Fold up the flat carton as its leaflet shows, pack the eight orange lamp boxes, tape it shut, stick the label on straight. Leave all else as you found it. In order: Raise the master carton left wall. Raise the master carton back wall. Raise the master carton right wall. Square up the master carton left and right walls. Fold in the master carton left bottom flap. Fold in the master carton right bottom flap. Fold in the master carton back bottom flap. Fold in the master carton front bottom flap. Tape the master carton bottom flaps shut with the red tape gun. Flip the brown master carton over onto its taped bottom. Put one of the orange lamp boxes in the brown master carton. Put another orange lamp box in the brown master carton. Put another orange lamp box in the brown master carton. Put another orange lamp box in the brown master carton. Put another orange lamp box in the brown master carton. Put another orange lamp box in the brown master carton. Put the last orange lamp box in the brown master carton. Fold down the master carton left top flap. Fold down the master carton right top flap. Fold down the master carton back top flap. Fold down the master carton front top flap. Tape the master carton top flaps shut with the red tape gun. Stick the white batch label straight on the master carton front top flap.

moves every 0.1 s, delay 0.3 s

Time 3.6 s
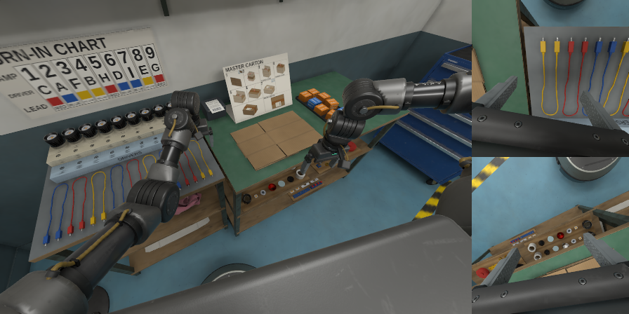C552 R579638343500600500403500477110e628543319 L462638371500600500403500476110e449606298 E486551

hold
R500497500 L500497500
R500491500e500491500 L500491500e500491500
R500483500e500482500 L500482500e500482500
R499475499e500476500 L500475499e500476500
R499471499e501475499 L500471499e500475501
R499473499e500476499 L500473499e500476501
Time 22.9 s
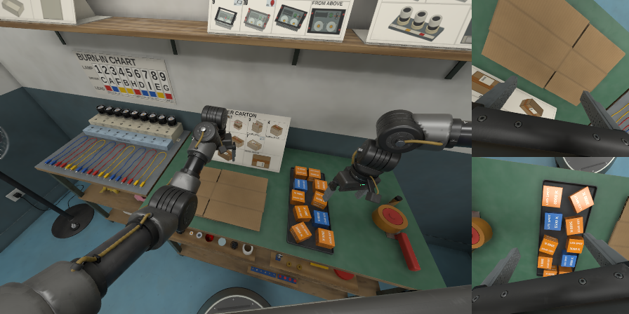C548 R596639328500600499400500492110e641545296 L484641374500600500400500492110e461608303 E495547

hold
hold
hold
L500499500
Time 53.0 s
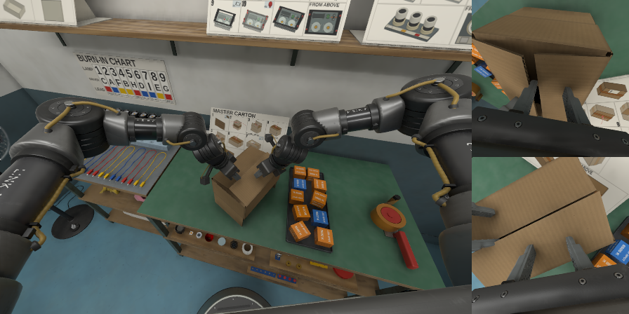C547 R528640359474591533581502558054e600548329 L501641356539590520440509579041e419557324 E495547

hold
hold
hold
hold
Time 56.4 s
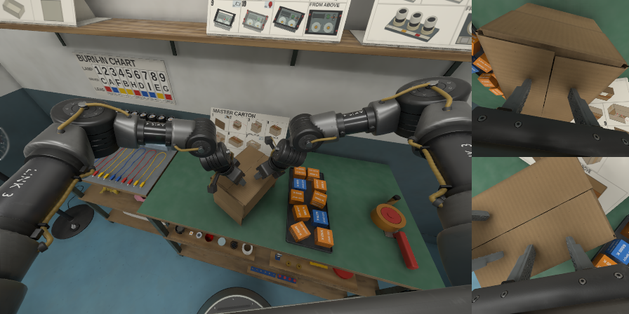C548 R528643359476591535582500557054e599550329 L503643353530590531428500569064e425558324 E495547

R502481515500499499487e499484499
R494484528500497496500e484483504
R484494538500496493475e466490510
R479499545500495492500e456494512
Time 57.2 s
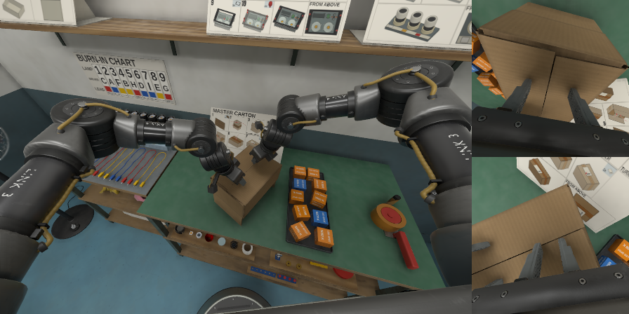C548 R523637376482593533578493562022e589544332 L503642353530590531428501569064e425558324 E495547

R480502545500495491495
R482506536501496493500
R487513526501497496500
R494520514
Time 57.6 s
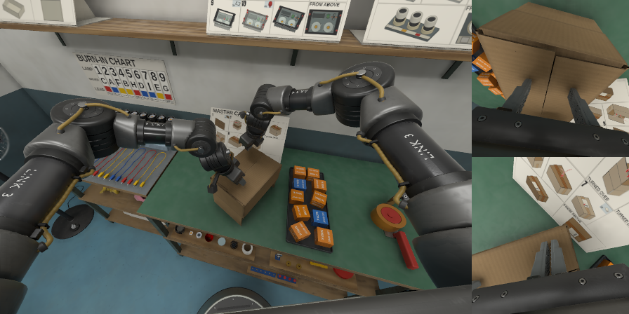C548 R516638392489594532572485567005e567546335 L503643353530590531428500569064e425558324 E495547

R499524505501500499500
R503519499
R504511497
R505505496
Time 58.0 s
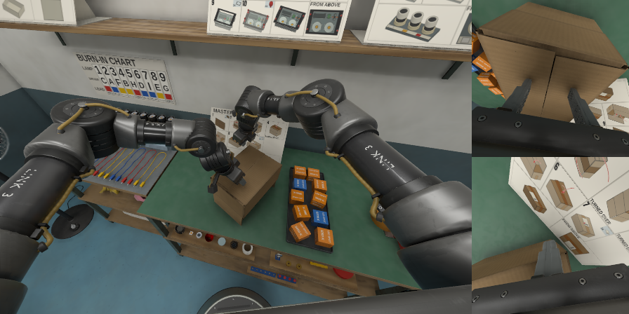C548 R510643403494595532568481570000e549554334 L503643353530590531428501569064e425558324 E495547

R505502495
R505500496
R505501496
R503501497
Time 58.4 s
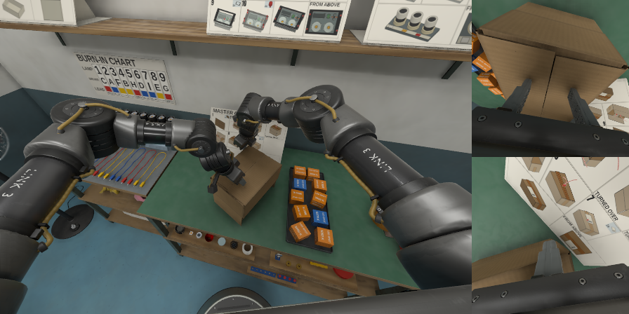C548 R511647402495594533568480570000e550557334 L503643353530590531428501569064e425558324 E495547

R502501498
hold
hold
R503501498
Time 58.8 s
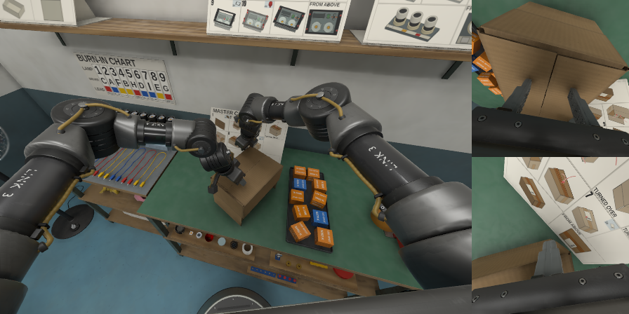C548 R513647401494594533568479570000e553556334 L503643353530590531427501569064e425558324 E495547

R505501496 L498504501500500501500
R506501495
R505501495
hold
R502501498
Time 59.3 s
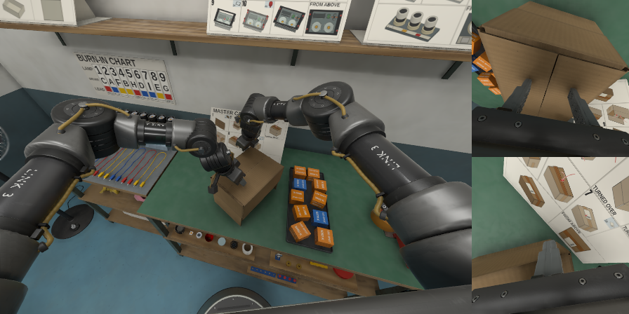C548 R514647400494594533568479570000e554555335 L503643353530590531427501569064e425558324 E495547

hold
hold
R500492500 L498505501
R499483501
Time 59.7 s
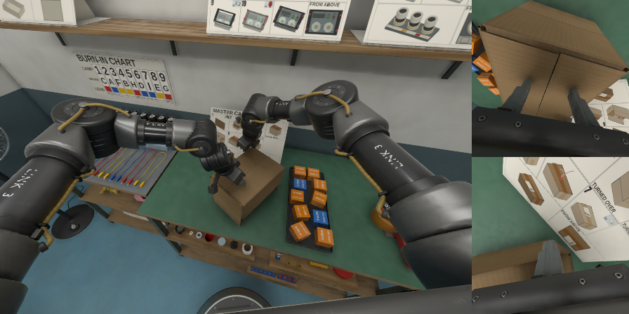C548 R515647399494594533568479570000e556555335 L503643353530590531427501569064e425558324 E495547

R498477502
R498478502499500500500 L499505500
R499477501497504501500
R503477498494507503510
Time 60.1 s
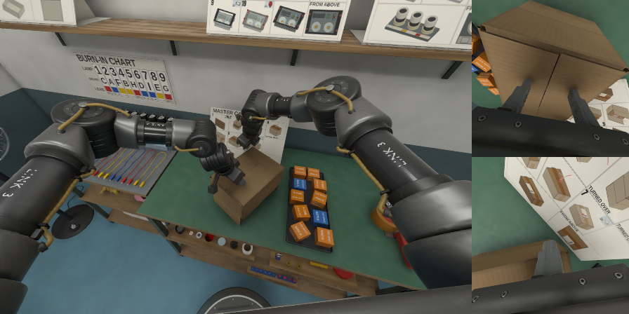C548 R514643399494594533568480570000e556552335 L503643353530590531427501569064e425558324 E495547

R522481488493509503506
R544487476492510503509
R557494469492510503500
R562499466492510504506e568487492
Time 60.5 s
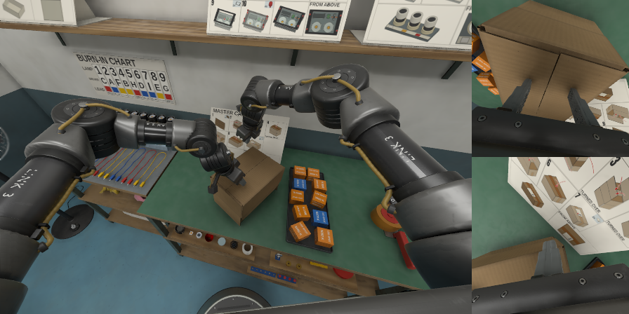C548 R515633399494596528573485566000e556547335 L503643353530590531427500569064e426558324 E495547

R562501465492510503500e566491488 Le503499501
R561501465492510502506
R561501466492510502500
R562502466492509502506
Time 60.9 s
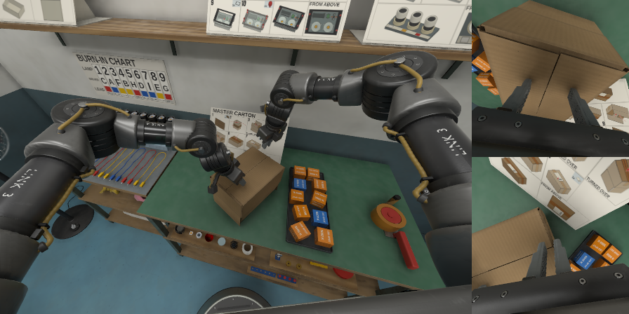C547 R537631386493598520582495556014e579540333 L503643353529590531427500569064e425558324 E495547

R562502465492509502500
R562501465492510501506
R561501466492510501500
R561502466491510500505e542498469
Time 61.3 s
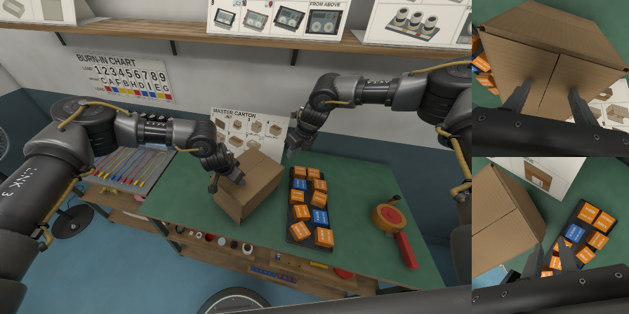C548 R559631374492599512589501546026e605539325 L503643353530590531427500569064e426557324 E495547

R561503466492510500500
R561505466492510500506
R561510466492510500500
R559516467492510500506
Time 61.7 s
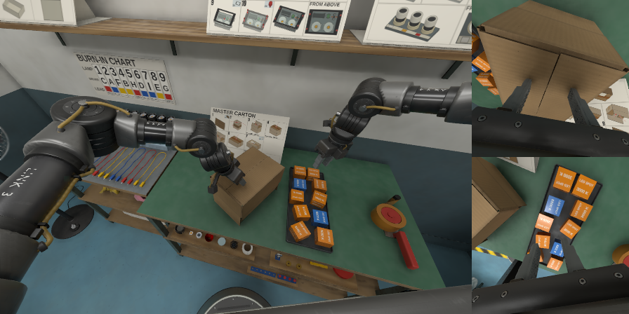C547 R587631358492600501595508531037e625540313 L503643353530590531427500569064e425557324 E495547

R557523468492510499500
R555529469492510499506
R553532470492510499500e514515483
R553534470492510498505e511517486
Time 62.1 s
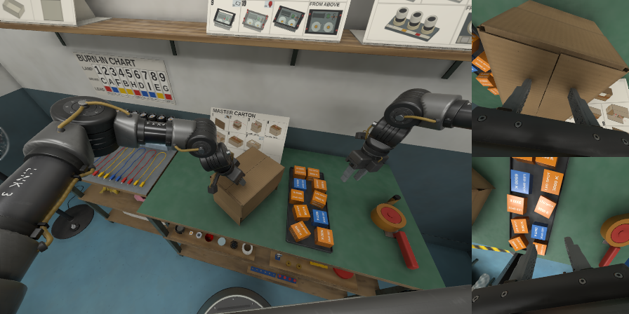C547 R612636344491599492598511517049e639543299 L503643353530590531427500569064e425557324 E495547

R553535471492510498500
R552535471492509498500e506525493
R552535471493509497500
R552535471493509497500
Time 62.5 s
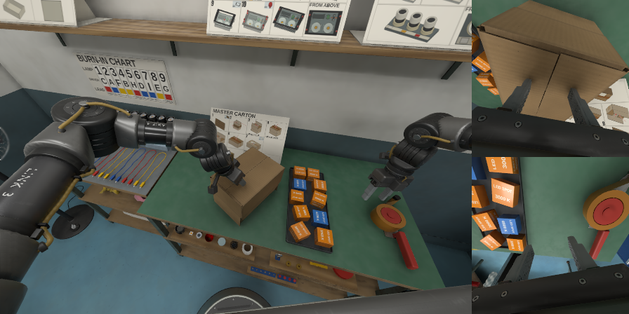C547 R634649331490598482599510501060e645549292 L503643353530590531427500569064e426557324 E495547

R552534471493510497500
R550532473492510497500e488535512
R539525478492509496500e484538516
R526517485493508496500e481534517
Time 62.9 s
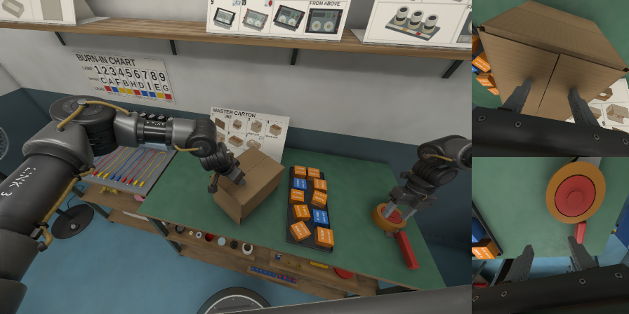C547 R655663319490596473599507487060e646559290 L503642353529590531427500569064e425557324 E495547

R512509493496505497500
hold
hold
R500500501500500500500
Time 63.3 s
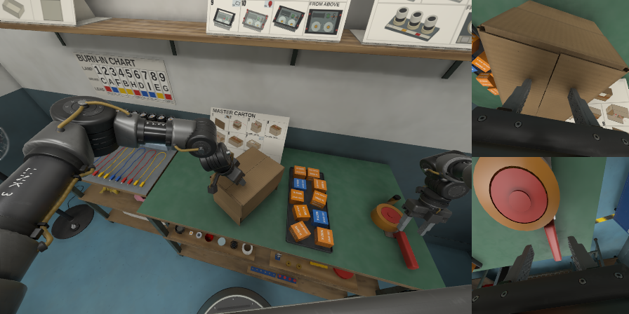C548 R669673311490593465597501474060e640573296 L503643353529590531427500569064e425557324 E495547

R500500501
hold
hold
hold
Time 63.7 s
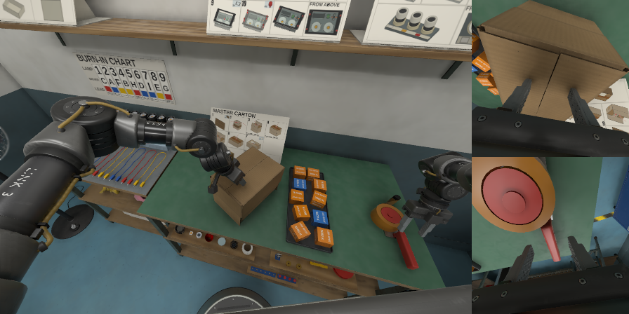C547 R669673310490593464596500473060e639575297 L503643353530590531427500569064e426557324 E495547

hold
R501500501
hold
hold
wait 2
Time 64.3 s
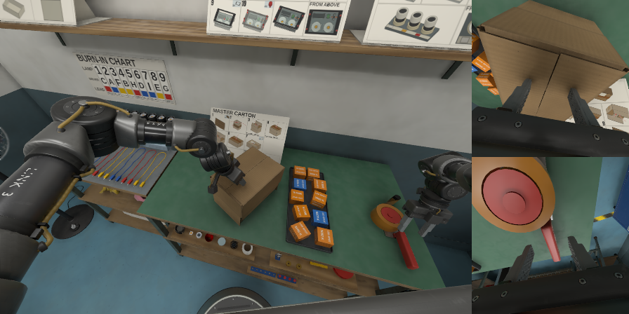C547 R670673311490593464596500474060e639575297 L503643353530590531427500569064e425557324 E495547

R499502500500500500494
R497514495
R496527490500500500490
R496533487
R496531488
R496525490
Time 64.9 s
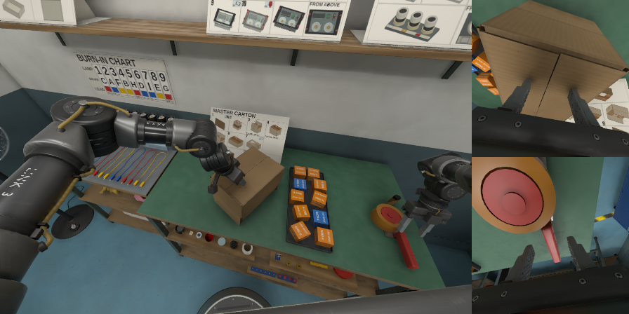C547 R669675310490593464596500474054e639576297 L503643353530590531427500569064e426557324 E495547

R497520493500500500460
R499511497500500500460
R500504499500500500464
hold
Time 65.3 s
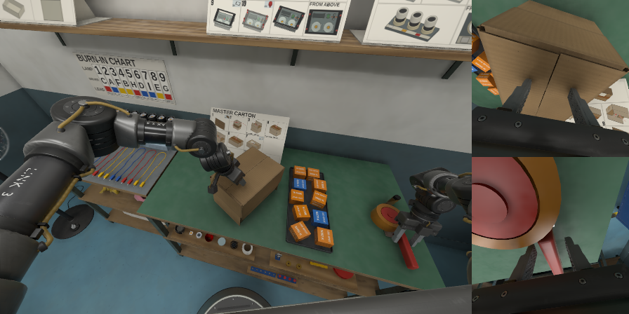C548 R667687305490593464596500474050e638584295 L503643353529590531427500569064e425557324 E495547

R500498500
R500488500
R498478501501502501500
R490477509505509505500
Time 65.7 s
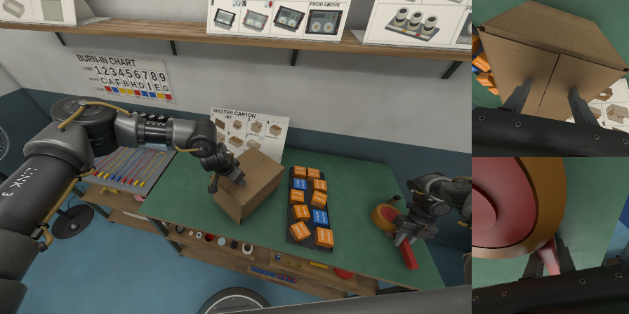C548 R667690304490593464596500474022e637586295 L503643353530590531427500569064e426557324 E495547

R480480516508518509500
R465479526509522512500
R454473535510523514500
R447469540509522515500
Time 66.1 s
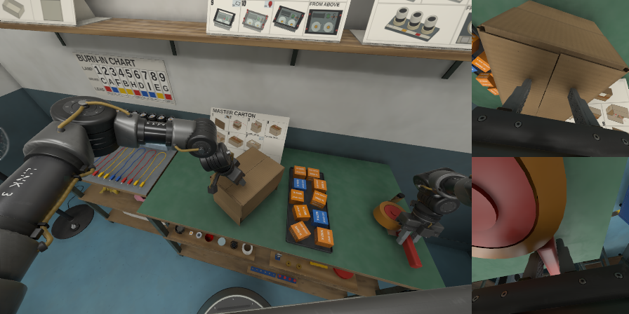C548 R665684305486593466595503469022e641580292 L503643353529590531427500569064e425557324 E495547

R446468541508523516500
R444467542507522517500
R445467541506522517500
R445466541505521518500
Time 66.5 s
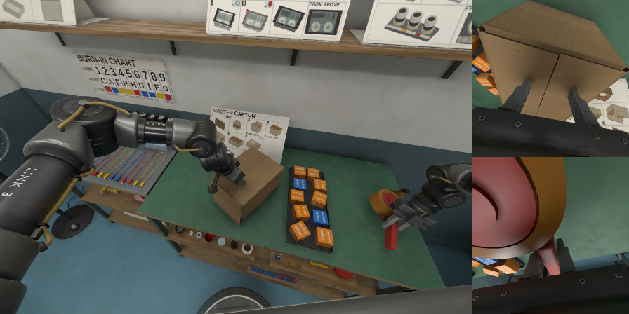C547 R649674317462591484579523443022e647573284 L503643353529590531427500569064e425557324 E495547

R446466541504521519500
R445465542504520520500
R446465541503520521500
R446465541503519521500
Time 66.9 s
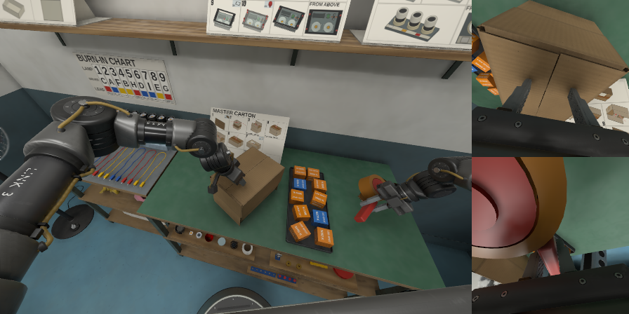C548 R627662333440580505550543425022e652571277 L503643353529590531427500569064e425557324 E495547

R446465540502518522500
R446464540502517523500
R447464540501516523500e494517506
R448464540501515524500
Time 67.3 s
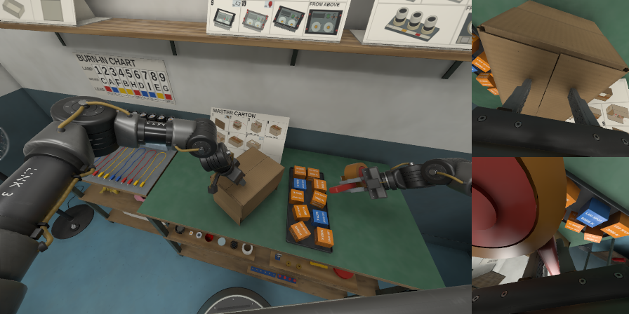C548 R605648349424560526514554417022e653573273 L503643353529590531427500569064e425557324 E495547

R448464540501513525500
R448465539500512525500
R448464539500512526500
R449464538501511526500
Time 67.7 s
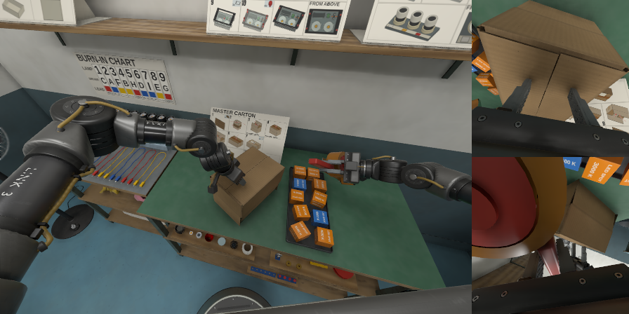C548 R584634365417534544478553418022e650580275 L503642353529590531427500569064e425557324 E495547

R450464538501509526500
R450464538501508527500
R453465536501507527500
R464472528501506527500
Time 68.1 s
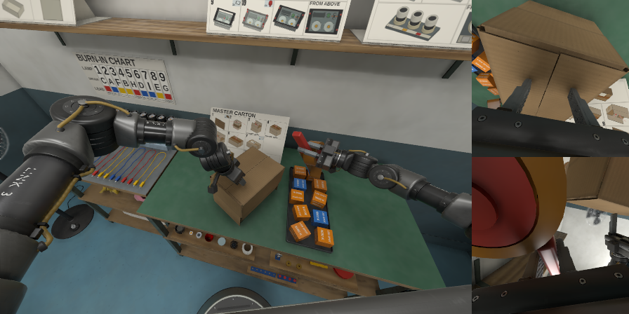C548 R564620380418504557449539424022e641594282 L503642353529590531427500569064e425557324 E495547

R477480519501505526500
R489490509501503517500
R496496503
hold
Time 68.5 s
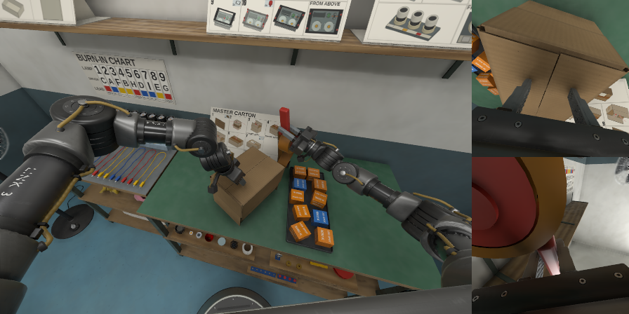C548 R546606394428474564432517429022e623611292 L503642353529590531427500569064e426557324 E495547

R499500500500500500500
hold
hold
R498499500501500501500
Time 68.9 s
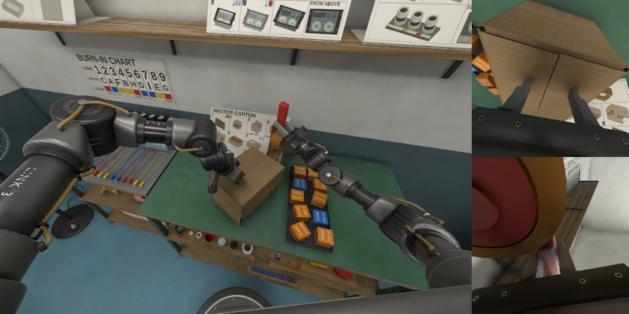C548 R543604397434463565428507431022e615617293 L503642353529590531427500569064e426557324 E495547

R495499497
R490500492
R487499488
R487499488
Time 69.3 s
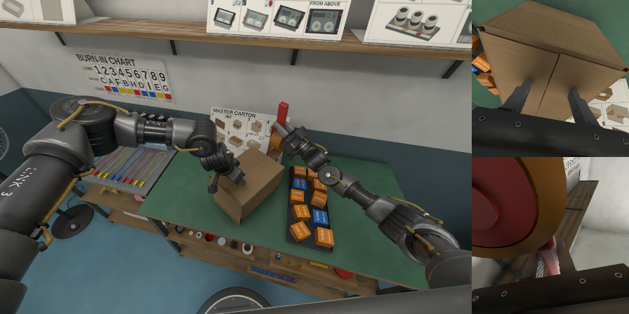C548 R543604397434463565428507431022e615617293 L503642353529590531427500569064e426557324 E495547

R489495491
R493490495
R496483497 L500505500
R497481498e506493502
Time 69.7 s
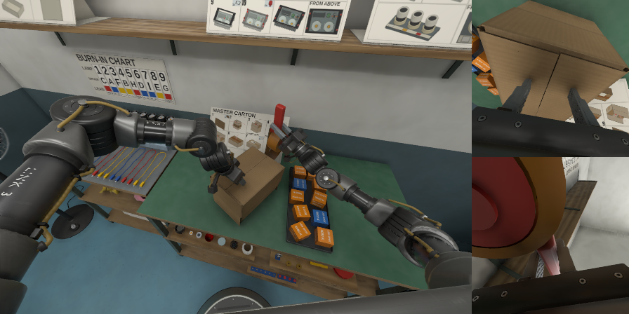C548 R539604393434462565427509432022e615618291 L503642353529590531427500569064e425557324 E495547

R497480499
R498479500
R497482499
R497486498498499502500
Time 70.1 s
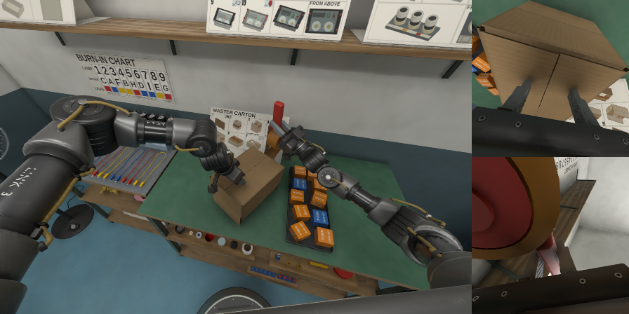C548 R538599392434462565428511432023e617616292 L503642353529590531427500569064e426557324 E495547

R496490497499499500500
R494491496500500499500
R492492493502500498500
R489494491504500497500
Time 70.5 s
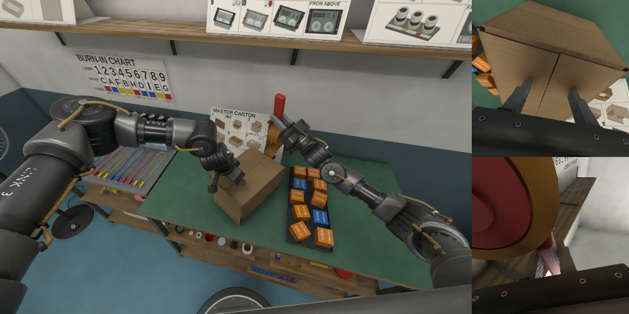C548 R537592391433462564428511432023e619613293 L503642353529591531427500569064e426557324 E495547

R486496488504500496500
R482499484504500496500
R480501482504500496500 L498501504498500499489
R482501483503500497500 L495494512495501497500
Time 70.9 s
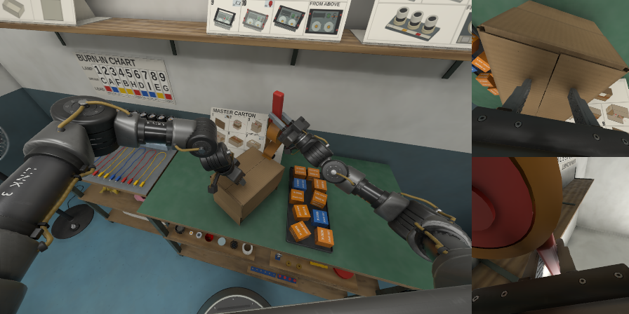C548 R535589389432462563428515432022e620612293 L503642353529590531427500569064e426557324 E495547

R484501486503500497500 L494491524492502494464
R484501486502500497500 L495493532488503491500
R483501485502499497500 L497497535485503489461
R483501484503499498500 L498498536484503488500
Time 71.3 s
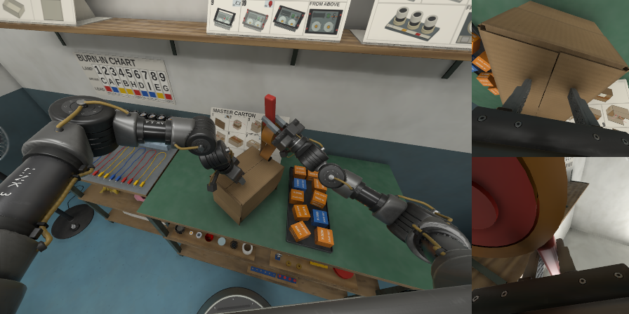C547 R527588382430463561429523433022e619614293 L502642355531591528428503569061e424557324 E495547

R483502483503500497500 L499502529488503490483
R481503480503500497500 L500509517493502494500
R476504476504500496500e494505499 L499511507497500497500
R471504472505500495500e491507499 L499506502
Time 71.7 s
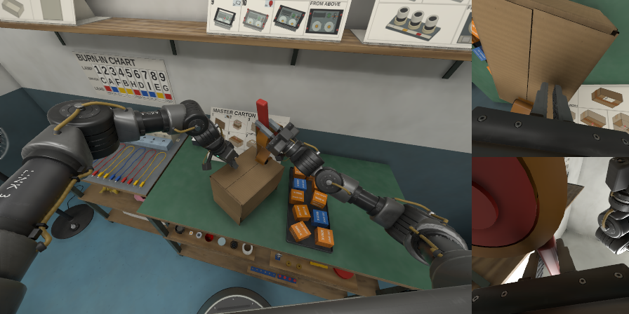C548 R522588377429464560430527434022e618615292 L501640366542590512432523569010e425559324 E495547

R465506467505500494500
R460507463506499493500
R457509460507499492500
R455510458507499492500
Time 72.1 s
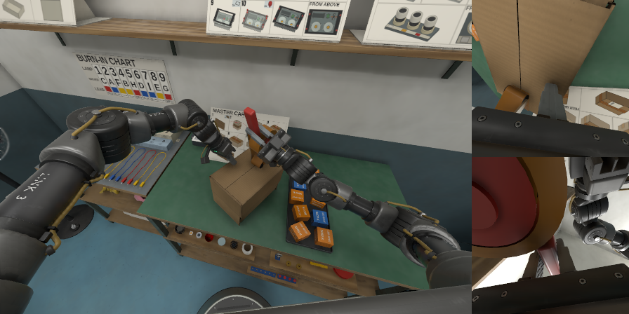C547 R511590367427464558432537436022e615618292 L500642373550587503436535568000e429563324 E495547

R455510458507500493500
R456511459506500493500
R457512460506500493500e468520492
R459512461506499493500
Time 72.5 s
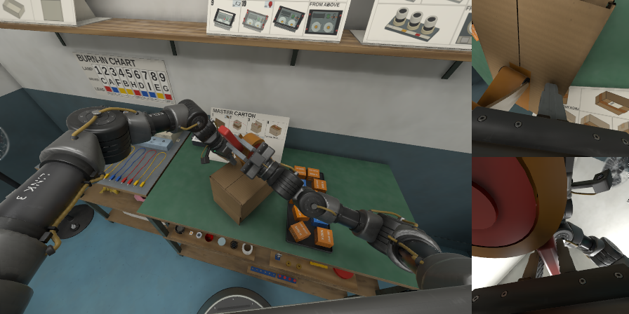C547 R495592351422467554438551441022e606625290 L501642373550587503435535568000e429563324 E495547

R462512464505499494500
R466512468504500495500
R470511472503500496500
R475509478502500497500
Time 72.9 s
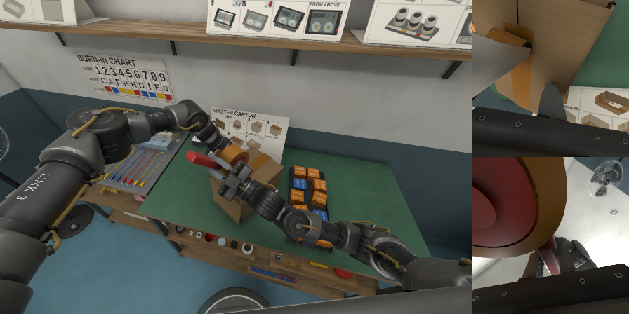C547 R477596334419471550445565448022e594633287 L501642373550587503435535568000e429563324 E495547

R483507485
R492504493499500501500
hold
hold
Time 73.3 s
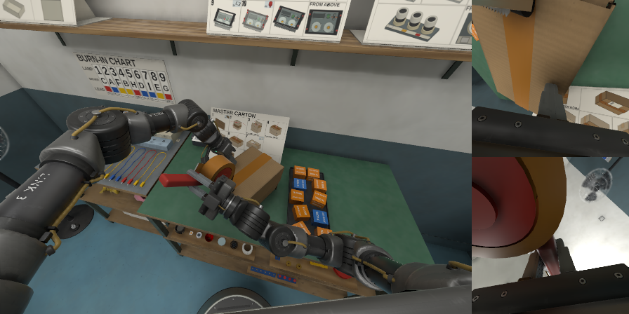C547 R465600323416474548451574454022e583638282 L501642373550587503435535568000e429563324 E495547

R501501503499500500500
R501500503
hold
R500501501
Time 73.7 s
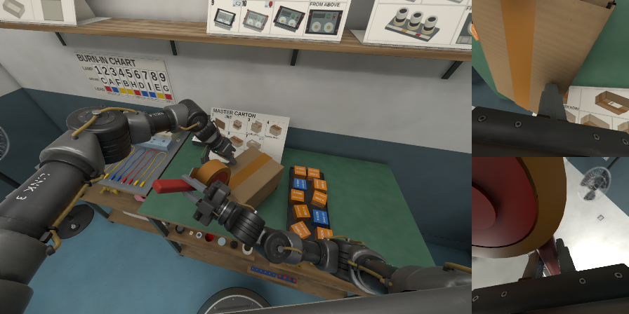C547 R463601320416474548450572453022e580640280 L501642373550587503435535568000e429563324 E495547

R494502495502500498500 L500505500
R488505490503500497500
R489512491503500497500 L500505499
R496516497503500497500
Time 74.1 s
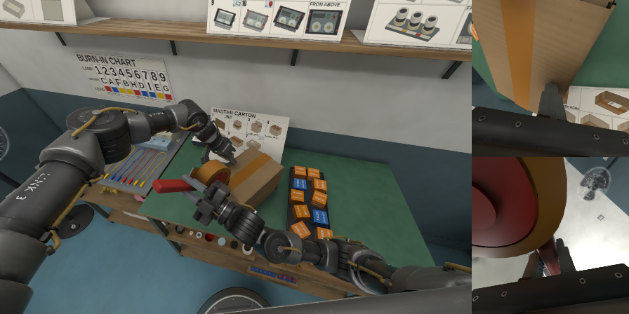C547 R462601320416474548450573453022e580640280 L501642373550587503435535568000e429563324 E495547

R505509505503500497500
R510499510
R508501508502500498500
R504511505
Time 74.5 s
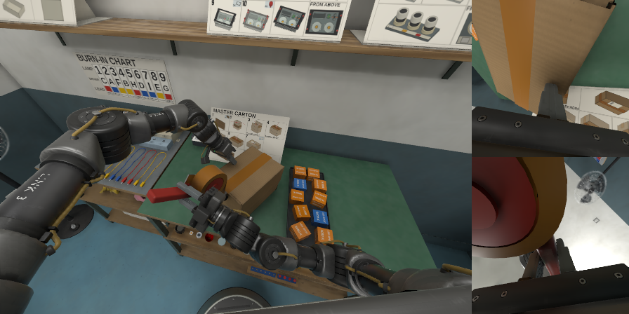C547 R459606317415476547453576455022e578642278 L501643373550587503435535568000e429563324 E495547

R501518502
R500520502504501496500e504500500
R500520501e504499500
R500519502
